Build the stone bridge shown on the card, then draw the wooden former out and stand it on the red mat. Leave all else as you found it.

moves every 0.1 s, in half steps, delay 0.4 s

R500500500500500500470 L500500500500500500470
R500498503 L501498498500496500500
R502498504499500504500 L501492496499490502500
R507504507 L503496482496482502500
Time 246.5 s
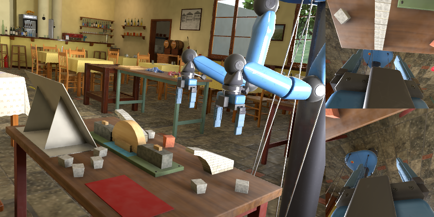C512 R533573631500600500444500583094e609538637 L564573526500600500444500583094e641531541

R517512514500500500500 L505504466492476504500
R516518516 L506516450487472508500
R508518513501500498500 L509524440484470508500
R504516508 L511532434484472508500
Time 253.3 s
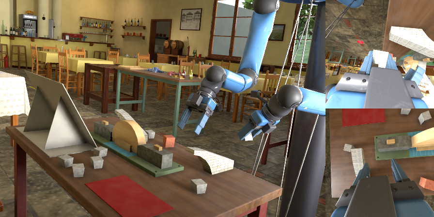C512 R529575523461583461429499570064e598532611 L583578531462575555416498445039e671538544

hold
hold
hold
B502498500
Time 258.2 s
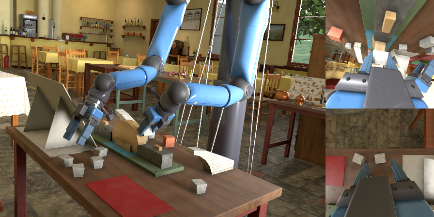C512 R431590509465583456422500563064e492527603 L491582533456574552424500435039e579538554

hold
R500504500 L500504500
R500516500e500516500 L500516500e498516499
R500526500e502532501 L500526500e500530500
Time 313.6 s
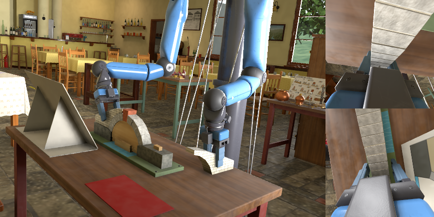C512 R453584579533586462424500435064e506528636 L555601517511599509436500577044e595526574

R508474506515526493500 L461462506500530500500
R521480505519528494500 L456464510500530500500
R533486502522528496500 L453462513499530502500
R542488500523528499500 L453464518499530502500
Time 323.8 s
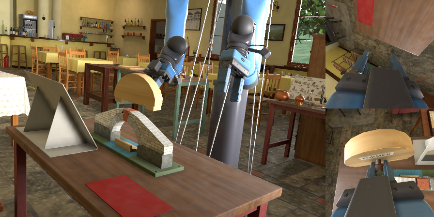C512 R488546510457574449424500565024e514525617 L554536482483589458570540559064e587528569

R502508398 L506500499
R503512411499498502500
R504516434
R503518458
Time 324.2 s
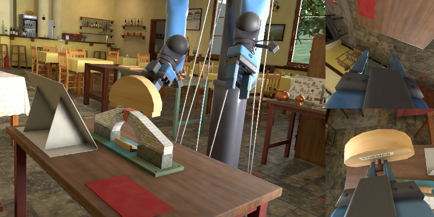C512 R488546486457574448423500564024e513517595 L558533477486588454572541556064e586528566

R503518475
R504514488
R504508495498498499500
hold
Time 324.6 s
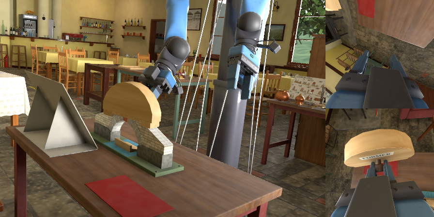C512 R488549466457573448422499563024e513503577 L559533477486588454572541556064e586528566

hold
hold
R502502501 L502502501
R502510501e500510500 L502510501e500510500
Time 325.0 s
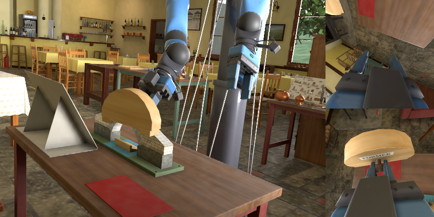C512 R488552462458573447422500562024e513499573 L559533477486588454572541556064e586528566

R500520500e500524500 L500522503e500524500
R500530500e502538501 L499532502e500536497
R500538500e500542500 L500542500e500540500
R500548500e500540500 L500550500e503540507
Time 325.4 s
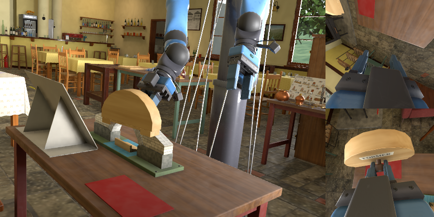C512 R488553462458574447422500562024e513499573 L559533477486588454572541556064e586528566

R500548500e501538498 L500548500e503538507
R502540501e500540500 L502542501e500538503
R502532501e500542503 L502536501e500540500
R502534501e500542503 L500536503e500540500
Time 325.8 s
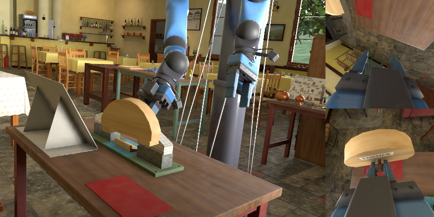C512 R488560462458574447422500562024e513506573 L559540477486588454572541556064e586535567

R500538500e502542501 L500538503e500540500
R500538500e500542500 L500540500e500540500
R500534500e500542503 L500538500e500540497
R502534501e500542503 L500538500e500540500
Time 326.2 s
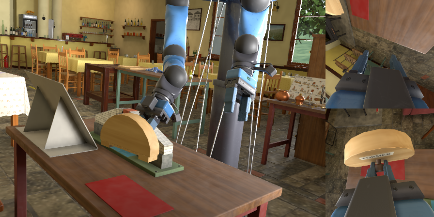C512 R488570462458574447422500562024e513514572 L559550477486588454572541556064e586544568

R502538501e502542501 L502538501e500540500
R502540501e500542500 L500540503e500540500
R500538500e500542500 L499540502e500540500
R500536500e500542503 L500538500e500540500
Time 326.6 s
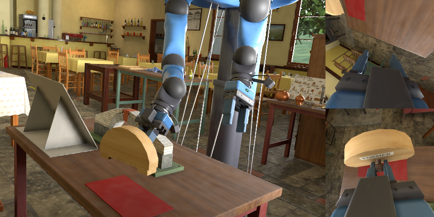C512 R488579462458573447422500562024e513523572 L559559477486588454572541556064e586553567

R499534502e500542503 L502538501e498540499
R500534503e500542503 L502536501e498540499
R502530501e500542503 L500532500e499540494
R502522501e500538503 L500522500e497538490
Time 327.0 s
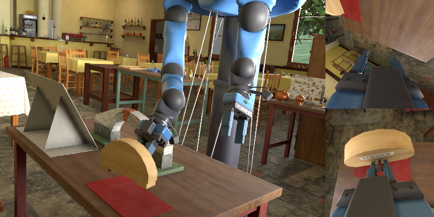C512 R488588462458574447422500562024e513532572 L559568477486588454572541556064e586561568

R500510500e500522500 L499510502e497522493
hold
hold
L502500501
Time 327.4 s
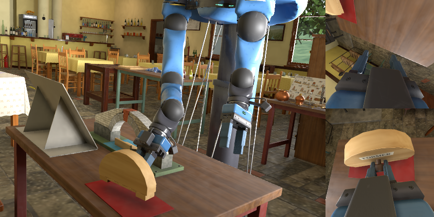C512 R488596462458574447422500562024e513541573 L559577477486588454572541556064e586570567

hold
hold
R502504501499500502500
R502512501496500502500
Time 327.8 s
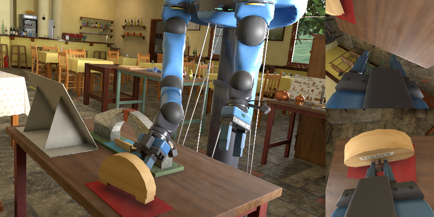C512 R488598462458574447422500562024e513544573 L558578477486588454572541556064e586573566

R503514500
R502512501
R500508500
R500508500500500500526
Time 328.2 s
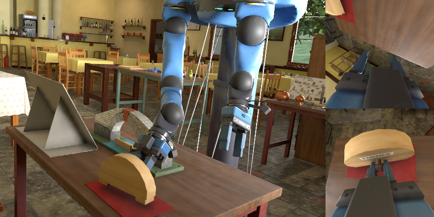C512 R488598462457573447422500562024e513544573 L559578477486588454572541556064e586573566

R500504500
hold
hold
hold
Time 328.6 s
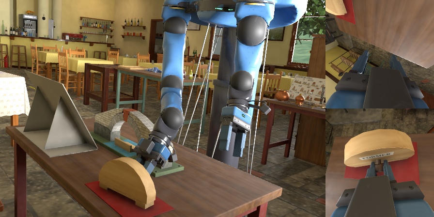C512 R488602462457573446422500562024e513544572 L559578477486588454572541556064e586573566

hold
hold
hold
hold
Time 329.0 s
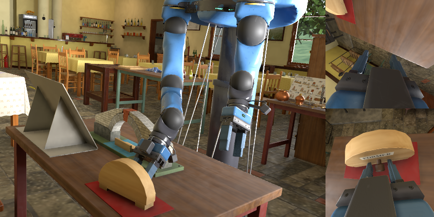C512 R488602462457572446422500562050e513543572 L559578477486588454572541556064e586573566

R511484513500500500514
R520464527
R529442538
R534424542502500501500
R530410537
R521400525
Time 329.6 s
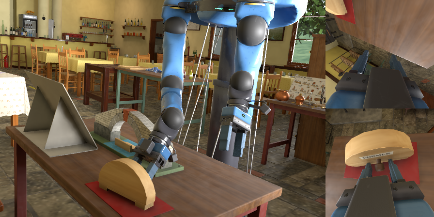C512 R489600463457573446422500562050e514545574 L559578477486588454572541556064e586573566

R514398518500502500500
R509398514498502499500
R511412515
R514432518
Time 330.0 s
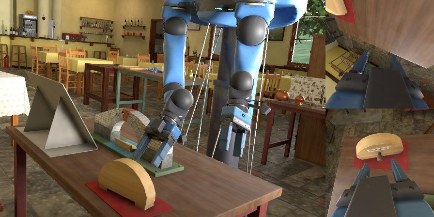C512 R496584471457573446421500562064e517553582 L559578477486588454572541556064e586573566

R513452517
R509468511502500501500
R505482506
R504490505
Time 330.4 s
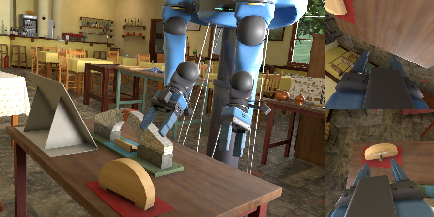C512 R499563475458572446422501562064e518552581 L559578477486588454572541556064e586573566

hold
hold
hold
hold
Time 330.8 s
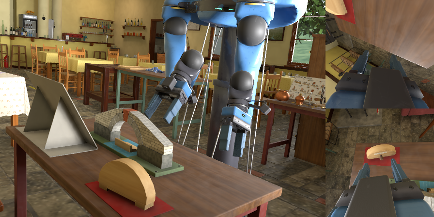C512 R501556478457573446422500562064e519551580 L559578477486588454572541556064e586573566

hold
hold
hold
hold
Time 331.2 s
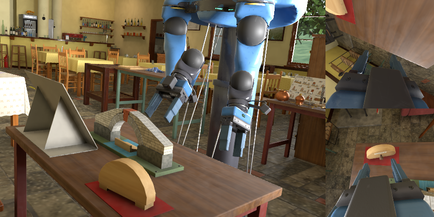C512 R501555478457573446422500562064e519551580 L559578477486588454572541556064e586573566

hold
hold
hold
hold
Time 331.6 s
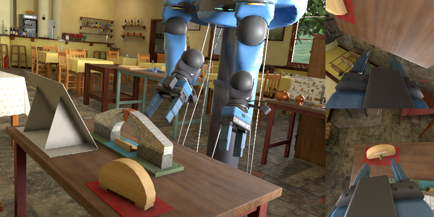C512 R501555478457573446422500562064e519551580 L559578477486588454572541556064e586573566

done
